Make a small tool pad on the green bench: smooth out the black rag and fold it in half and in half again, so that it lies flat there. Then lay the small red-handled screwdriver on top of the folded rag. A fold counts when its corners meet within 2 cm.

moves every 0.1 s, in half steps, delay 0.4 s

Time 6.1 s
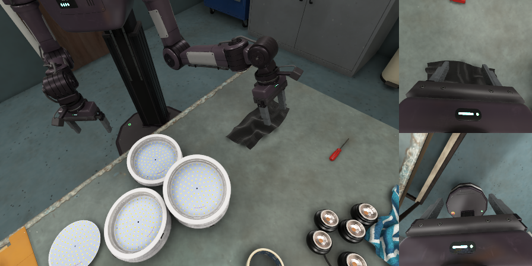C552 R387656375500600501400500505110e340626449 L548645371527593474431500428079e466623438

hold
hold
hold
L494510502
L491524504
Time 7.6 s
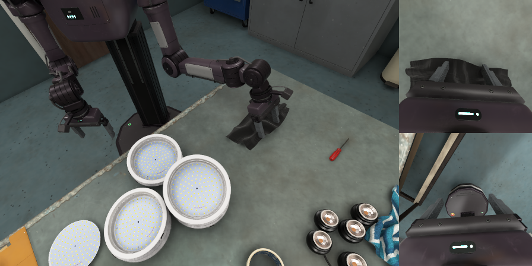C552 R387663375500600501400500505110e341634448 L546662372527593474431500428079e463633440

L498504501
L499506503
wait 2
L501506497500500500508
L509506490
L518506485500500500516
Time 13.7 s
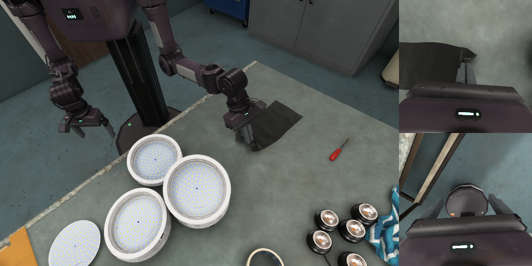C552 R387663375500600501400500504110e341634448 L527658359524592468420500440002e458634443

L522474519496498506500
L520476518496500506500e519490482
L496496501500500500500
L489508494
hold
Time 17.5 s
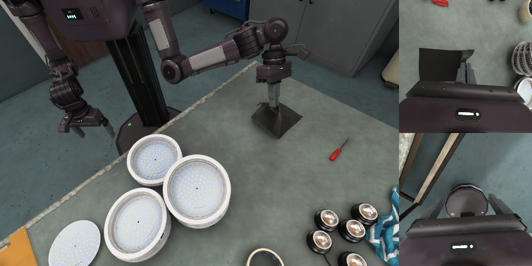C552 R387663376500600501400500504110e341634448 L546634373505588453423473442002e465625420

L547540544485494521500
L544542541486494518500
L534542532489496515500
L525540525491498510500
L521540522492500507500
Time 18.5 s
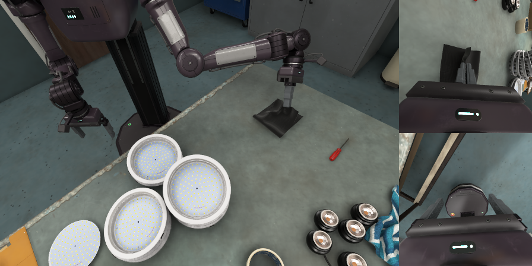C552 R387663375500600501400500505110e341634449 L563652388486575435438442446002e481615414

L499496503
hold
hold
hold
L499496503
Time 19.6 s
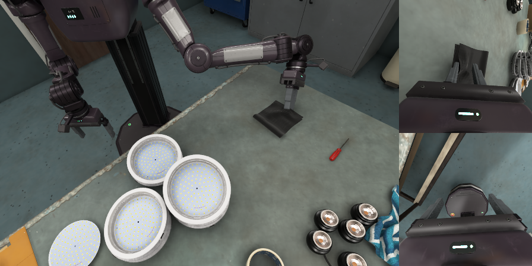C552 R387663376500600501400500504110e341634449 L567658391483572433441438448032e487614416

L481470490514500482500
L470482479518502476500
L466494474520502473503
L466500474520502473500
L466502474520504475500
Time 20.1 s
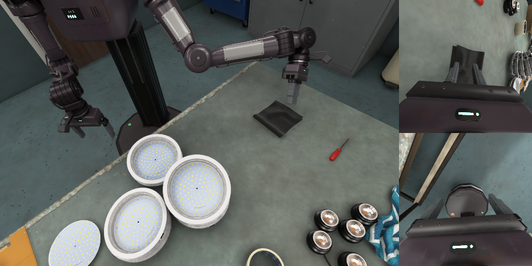C552 R387663376500600501400500504110e341634449 L567651391486575435439442446032e486614416

L466500474520504475500
L465500477520502473504
L467498476518502474500
L470498477517502478500
L477498485513502484500
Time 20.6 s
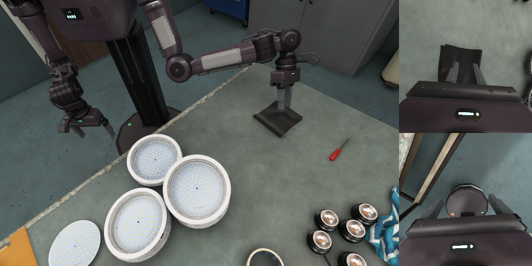C552 R387663375500600501400500505110e341634448 L559650384504587451427469439032e469623418

L486500491508502488500
hold
hold
L498496501
hold
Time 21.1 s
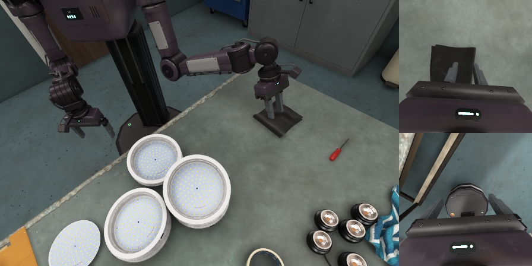C552 R387663376500600501400500505110e341634448 L551650378523591466422497438036e462631433

L496500501
L493510498501500497500
L490522495503500497500
L487532494503500497500
L486536492503500497500
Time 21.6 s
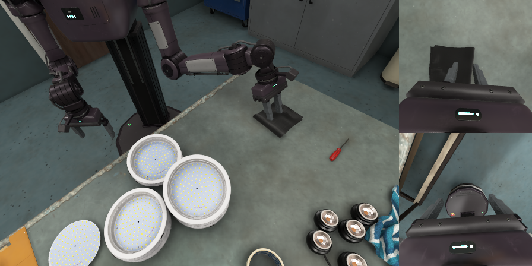C552 R387663375500600501400500504110e341634448 L550650377525591468422499438036e462632435

L486532492503500497500
L490524495503500497500
L493512498501500497500
hold
hold
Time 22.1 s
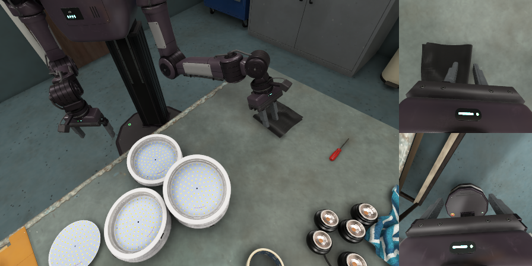C552 R387663376500600501400500505110e341634448 L547658375527591470422503438036e460633438

hold
L498500501
L498502501
L499502503
L499502503
L497502503
L499504503500500500491
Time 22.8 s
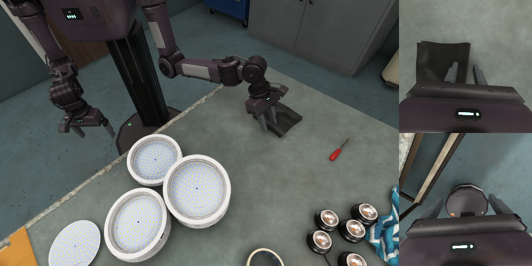C552 R387663376500600501400500504110e341634448 L546661374529591471422505438036e459633439

hold
L501500504501500497482
L504500505
L505500507501500497485
L505500507503498497500
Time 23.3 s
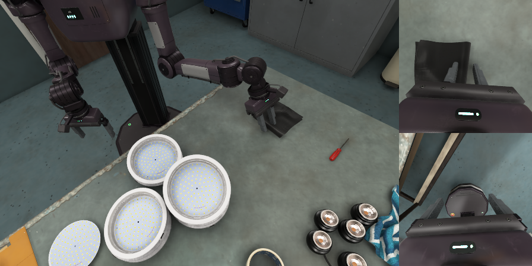C552 R387663376500600501400500504110e341634448 L546662374529591471422505438036e458633439

L505504509503498497495
L507504508504500494495
L505506509506500493500
L505506507505500496500
hold
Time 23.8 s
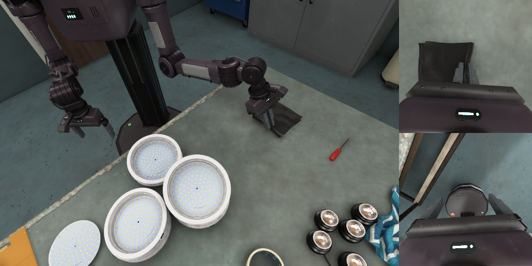C552 R387663376500600501400500505110e341634448 L547662375531591472422508438010e460633441

hold
hold
L500508504
L501506504501500502500
L505496509495500508500
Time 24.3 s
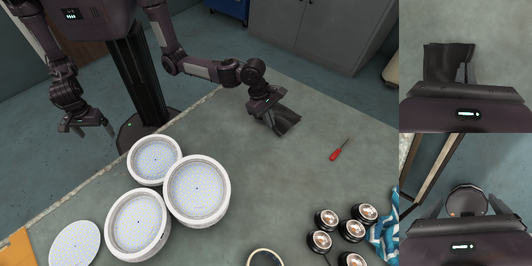C552 R387663376500600501400500504110e341634448 L549662376535590475422513438004e462634444

L512486515488500518500
L517482517483500522500
L520478518481500522500
L521478522482500524500
L524478523482500524500
L521482520485500521500
L514486514489498515500
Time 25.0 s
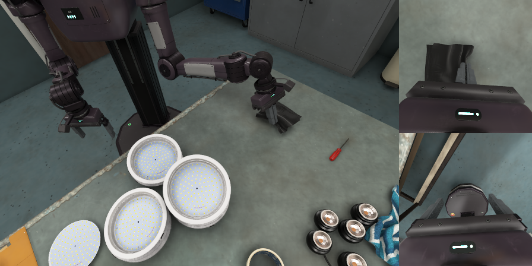C552 R387663375500600501400500504110e341634448 L552660378525591468422499438002e459632434

L505492509494498507500
hold
L498498501500500500500
hold
hold
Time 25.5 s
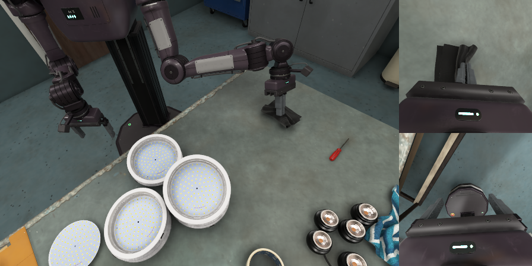C552 R387663376500600501400500505110e341634449 L557655383507588453425474440002e466625419

hold
hold
L506498510496500506500
L515500516492498512500
L526502522488498520500
L532504526486498525500
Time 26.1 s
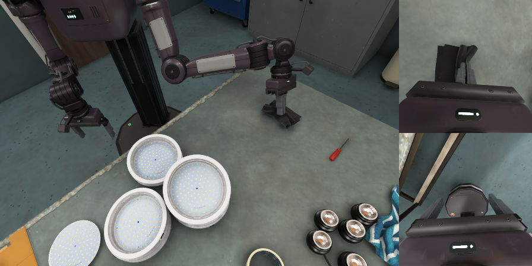C552 R387663376500600501400500505110e341634449 L557655383506588453425473440002e466624419

L532504528482496526500
L530504527482498526500
L524502523485500521500
L518502519487500516500
L508502510493500509500
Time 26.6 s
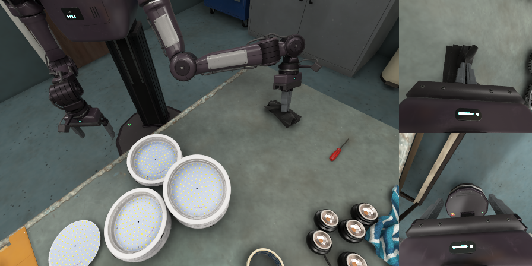C552 R387663375500600501400500504110e341634448 L563656387495584446431458442002e476619416

L501498504
hold
hold
hold
L495498508503496501500
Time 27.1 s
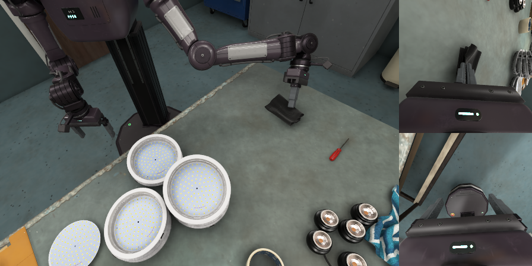C552 R387663376500600501400500504110e341634449 L569658392481573435441438448002e490612418

L492500514503494501530
L493498509
hold
L499496503501500502500
L499498503
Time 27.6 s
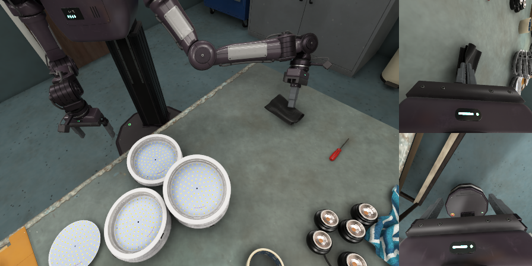C552 R387663376500600501400500505110e341634449 L569658393481574436442439447002e490613418

hold
hold
L496496501
L498494501
L498492501
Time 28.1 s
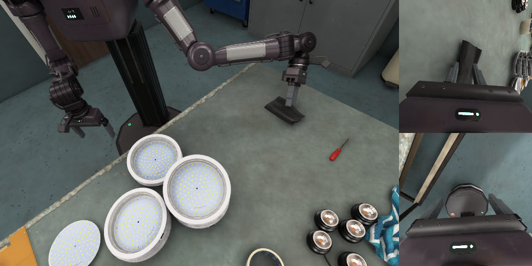C552 R387663375500600501400500504110e341634449 L568658394481574436443439445032e489614418

L499490503
L502476506
L507462508501500497500
L502458506506502487500
L496464500512502476500
L490472495514502471500
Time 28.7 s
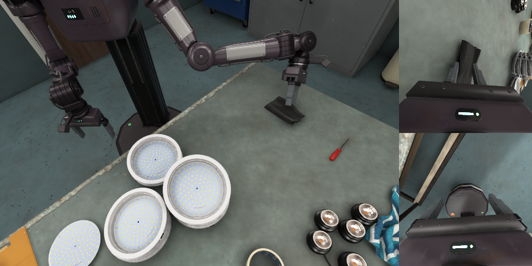C552 R387663375500600501400500505110e341634449 L568657394481574436443439445032e489614418

L487480494514504471500
L487486494514504471500
L487488494514504469500
L486488492514504469500
L486488492514502471500
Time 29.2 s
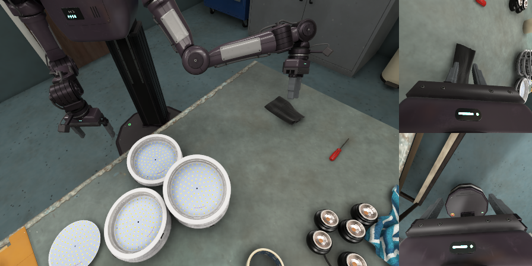C552 R387663376500600501400500505110e341634449 L568647394493581442434453442032e484616417

L487488494515502473500
L489488494513504473500
L492490495509502479500
L492494497506502487500
hold
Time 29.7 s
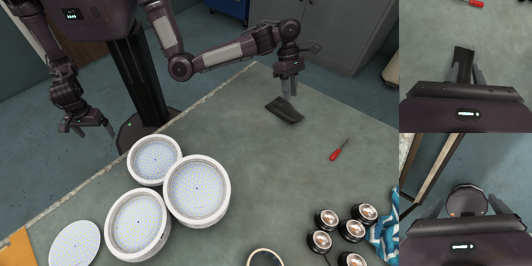C552 R387663375500600501400500504110e341634448 L565644392516588455423482439032e471624421

hold
hold
hold
L510500487499492496500
L523502472498484494506
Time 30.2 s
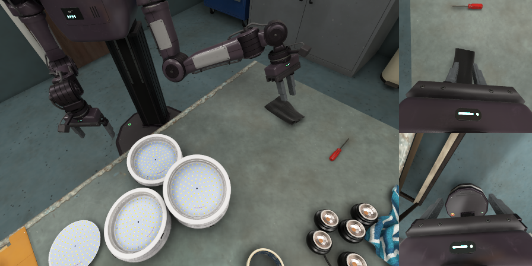C552 R387663376500600501400500505110e341634448 L563643390529588461420500440032e465629427

L536508454495478493500
L548510441495470491510
L554510434494466490500
L555510431494466490504
L554510430492466490500
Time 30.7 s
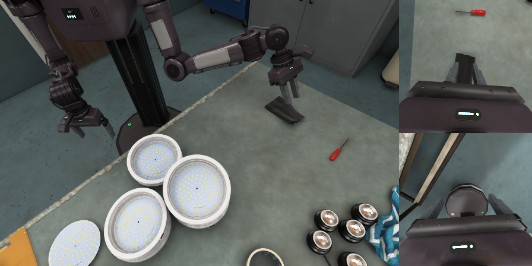C552 R387663376500600501400500504110e341634448 L567643386534586463425501434032e467629428

L554510430492466490504
L555510431493466488500
L556510433493464488504
L552508435494466490500
L545506440495470491500
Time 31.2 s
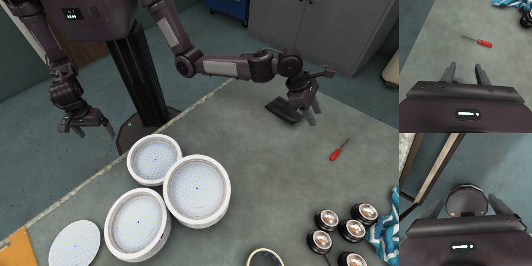C552 R387663376500600501400500504110e341634449 L582647367552581472449502414050e478625428

L535502456495476491500
L524500473495484493500
L510498487
hold
L497496503500500500500
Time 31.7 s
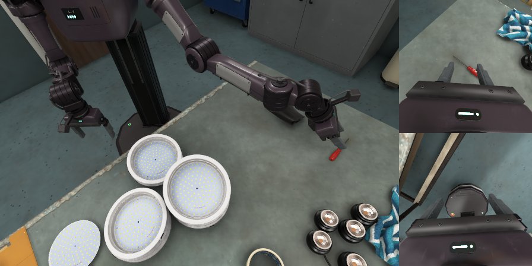C552 R387663375500600501400500505110e340634449 L597651349565574486478501402054e491608413

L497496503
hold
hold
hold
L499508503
